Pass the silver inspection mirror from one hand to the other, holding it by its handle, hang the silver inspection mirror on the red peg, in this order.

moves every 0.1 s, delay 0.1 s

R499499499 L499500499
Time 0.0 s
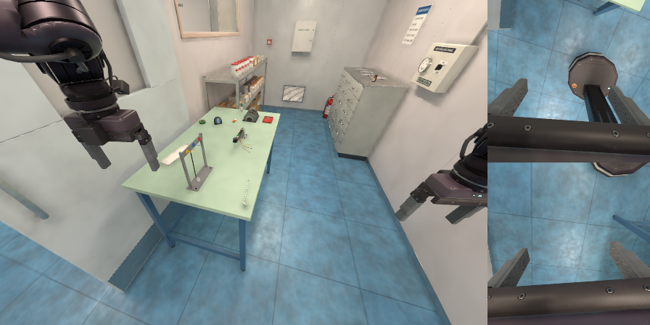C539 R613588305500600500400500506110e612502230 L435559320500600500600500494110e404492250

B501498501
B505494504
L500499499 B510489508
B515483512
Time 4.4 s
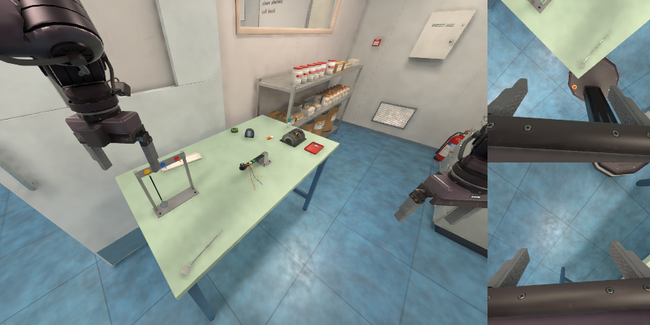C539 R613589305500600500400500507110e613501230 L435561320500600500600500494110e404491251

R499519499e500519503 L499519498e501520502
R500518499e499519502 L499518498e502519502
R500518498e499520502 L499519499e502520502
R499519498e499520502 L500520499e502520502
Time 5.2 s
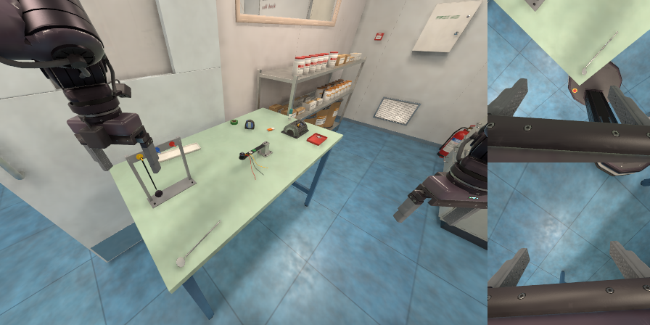C539 R613590305500600500400500507110e613503230 L435561320500600500600500493110e403493251

R499511499e497515501 L499511498e504515501
Re498507502
hold
L499500499
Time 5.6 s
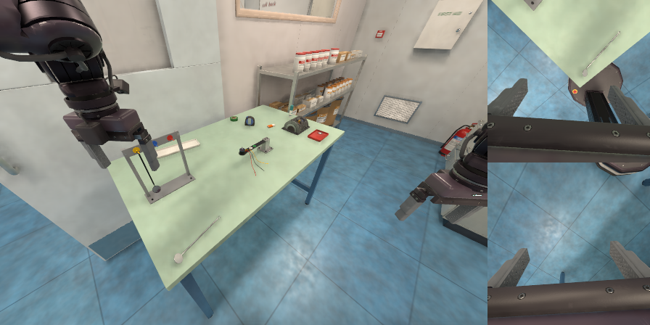C539 R613588305500600500400500506110e612502230 L435559320500600500600500493110e404492250

hold
hold
R498500499501497501500 L504508497500502500460e502500500
R495501498503493502500 L510517494500504500460e501500499
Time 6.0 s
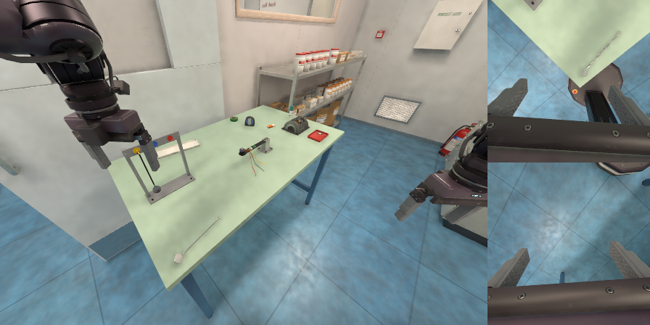C539 R613588305500600500400500506110e612502230 L435560320500600500600500493110e404492251

R492502497505488502500 L516526491500506500460e495504504
R491503497507484502500 L520533490500508500500e490510511
R489504498507482503500 L520535491500508499500e488514516
R489504498507482502500 L520534491500508499460e491513516
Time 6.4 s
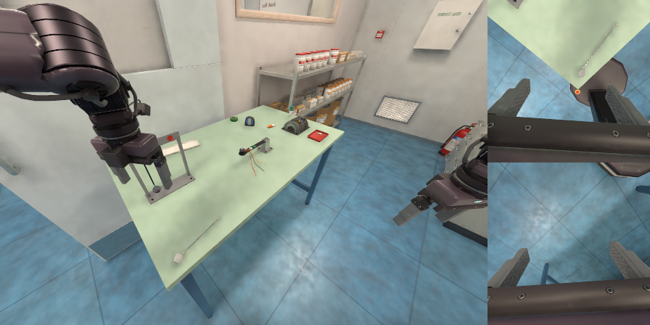C539 R609589304495600508401496486110e615505225 L443572317499600500599501483095e402494252

R489503498508483502500 L518532492500509499460
R489503498508483502500 L517530492500509500466e497509517
R489503497508483501500 L516528492501509500500e498509518
R488503497509483500500 L514527494501509499500e498512519
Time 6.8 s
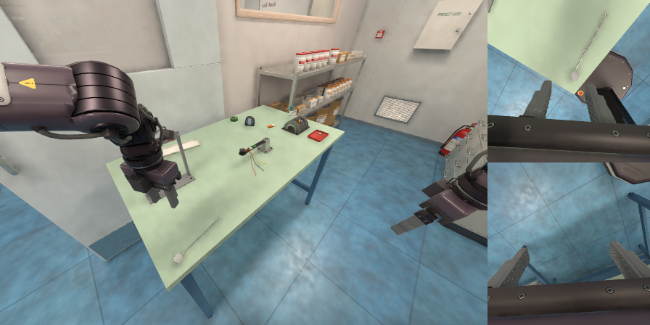C539 R605591304490598516407497463110e618510217 L450584314499600500596500472045e400499259

R488503498509483500500 L512525495500509499500e498514520
R489503498509483500500 L511523495500509500500e501511519
R489503498509484500500 L509522496500509500500e502510518
R489503497510484499500 L508520496500509500500e500512517
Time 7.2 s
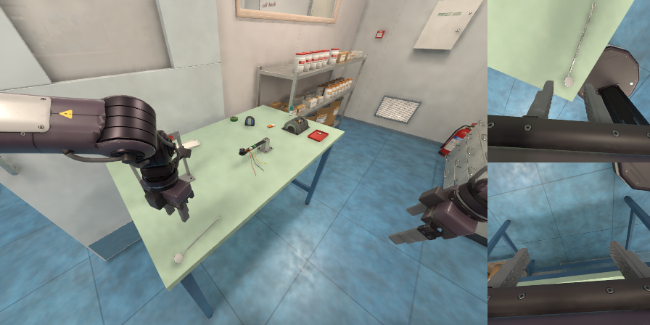C539 R600593303483595527422504437110e619514210 L457597312499600500590501457040e399504267

R489503497510484498500 L507517497500509499500e501510514
R489502497510484498500 L505516498500509499500e504506511
R489502497510484498500 L503514499500508500500e504505511
R490502498509486498500 L502512499500508500500e502507510
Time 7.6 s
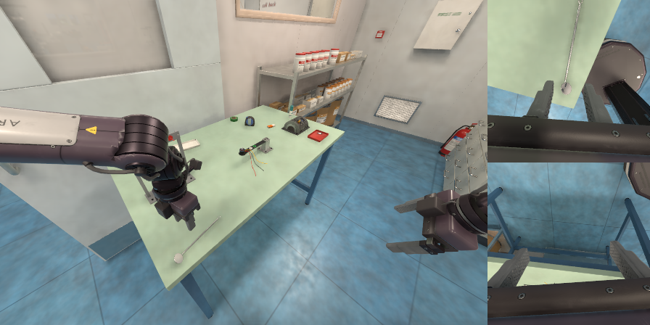C539 R596594303478591536440517422110e619517203 L459605311500600499584500445040e400508273

R492502498507490498500 L501508500501506500500e499508508
R494501498505493499500 L500505500501504500500e498508506
hold
R499499499501499500500
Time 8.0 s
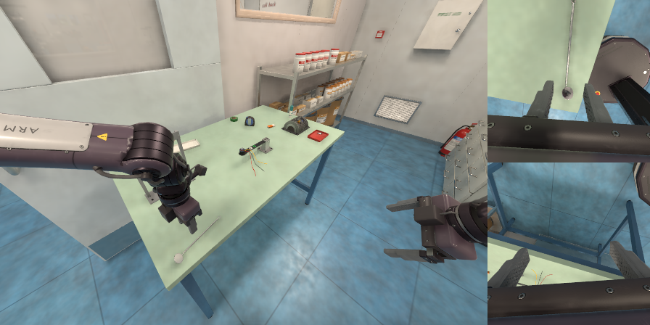C539 R593595302474587541452526416110e617518199 L460608312500600500579500439040e400511277

hold
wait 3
R499499498
L498499498
R499499498
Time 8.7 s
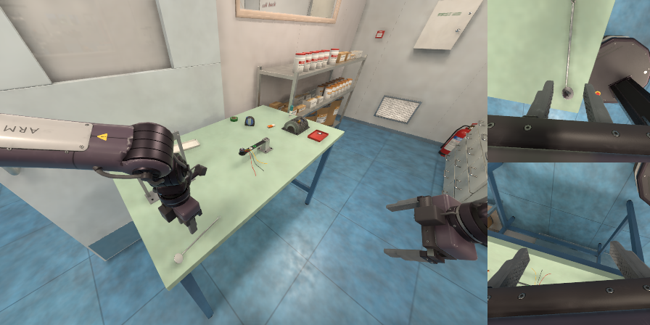C539 R593595302474587542452526416110e617518198 L460608312500600500579500439040e400511277

hold
hold
hold
L499509498
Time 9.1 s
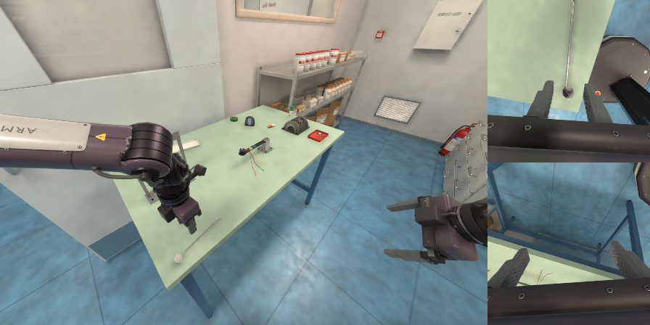C539 R593595302474587542452526416110e617518198 L460608311500600500579501439040e399511276

L498520497
L496534497
L495543496
L496542496
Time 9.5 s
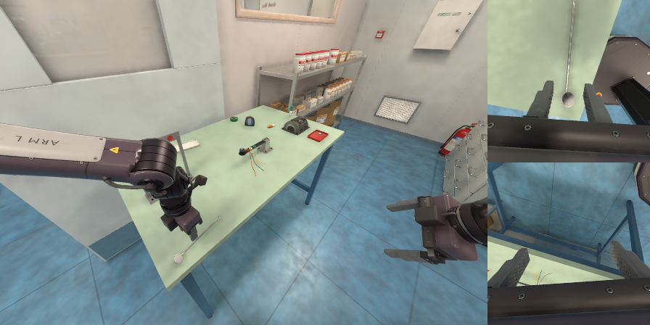C539 R593595302474587542452526416110e617518198 L459620311499600500579500439040e400514280

L497534497500500499500
L498523498
L499514499
L499508499
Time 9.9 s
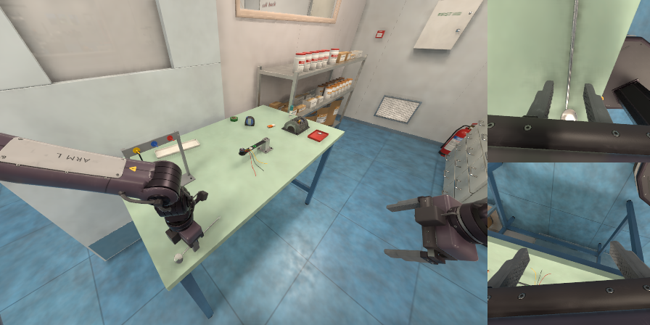C539 R593595302474587542452526416110e617518198 L458633310500600500579500439040e401520286

L500504499
hold
hold
L500500500500500500484
L500500500500500500460
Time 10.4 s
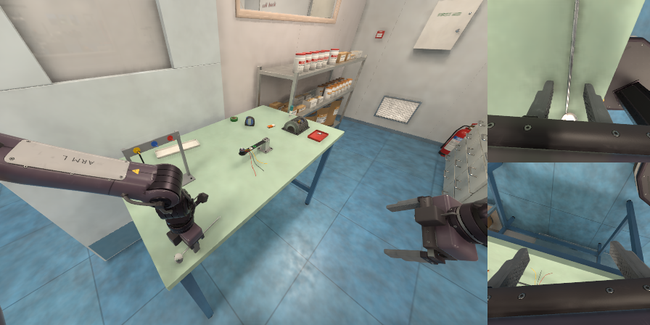C539 R593595302474587542452526416110e617518198 L458635310500600500579500439040e402521287

hold
hold
hold
L499500499
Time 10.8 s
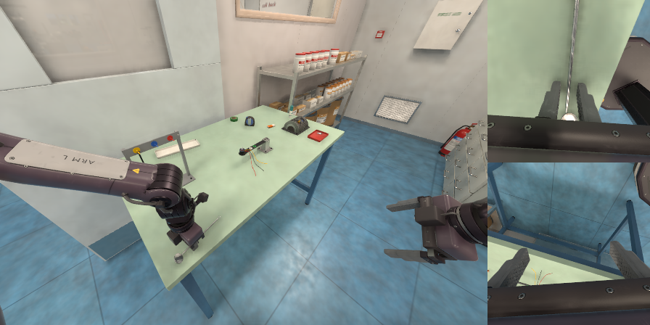C539 R593595302474587542452526416110e617518198 L458634310500600500579500439014e402521287

hold
hold
hold
Re504505502
Re509515502
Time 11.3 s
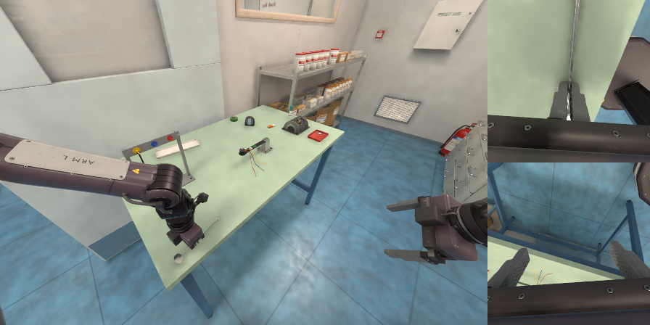C539 R593595302474587541452526416110e617518198 L458634310500600500579500439003e402521287

Re513524501
Re513526503
Re512525505
Re511525506
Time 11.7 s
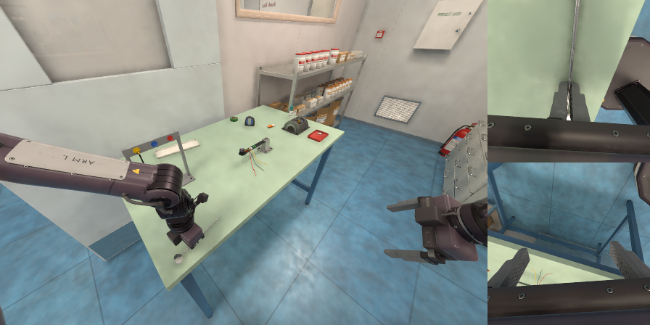C539 R593595302474587542452526416110e621527198 L458635310500600500579500439003e402521287

Re509523507
Re508522507
Re508522506
Re507520507
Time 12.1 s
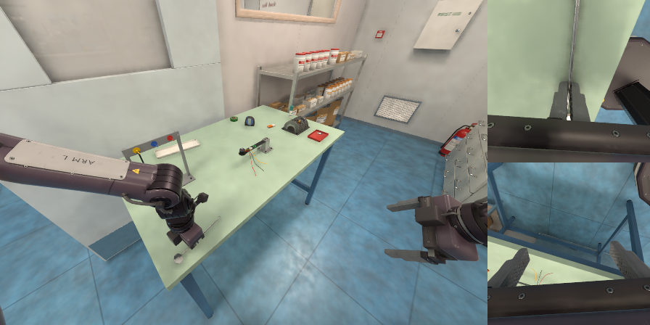C539 R593595302474587542452526416110e625536199 L458634310500600500579500439003e402521287

R499499499500500499460e506518508
R493499502501498499460e506513509 L499496499
R485497506503496499460e505509512 L499490499
R474495512505493498500e507506519 L499482500
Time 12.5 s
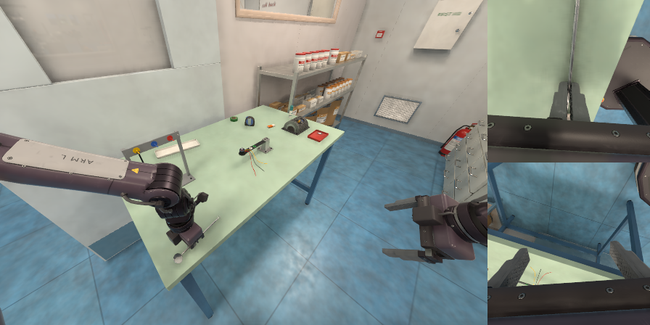C539 R592595302474587542453527416110e627544201 L458634310500600500579500439003e402521286

R462493518508489497500e509508528 L499475500
R455492522511486496460 L499473504502501500500
R453492523511486496460 L499477510505502500500
R453491523511487496462 L499481516507503500500
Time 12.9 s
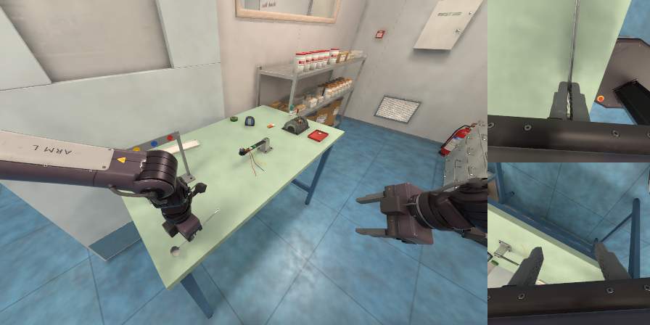C539 R575592311470582548471540413070e631547212 L458623311500600502579502438003e400517282

R453491523512487496500 L499485521509504500500e499497496
R453491523512487495500 L499487523510504501500e499498498
R453492522512488494500 L500487523511504501500
R454491523512488494500 L501486524511504501500
